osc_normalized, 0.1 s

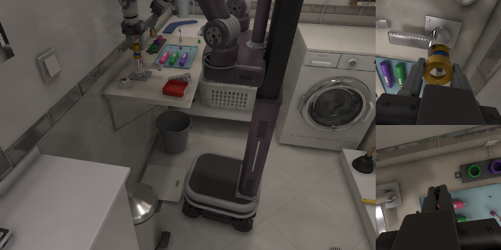R 505 -212 1055, 48 4 -88, 9 -100 0, 9. L 494 9 1018, 2 -17 -99, 100 10 0, 48. Base. Camera -89 1100 1491, 23 -76 -62, -96 -29 1

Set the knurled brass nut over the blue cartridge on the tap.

[0.000, 0.000, 0.000, 0.000, 0.000, 0.000, 1.00, 0.001, 0.000, -0.031, 0.000, 0.000, 0.000, 0.20, 0.000, 0.000, 0.000]
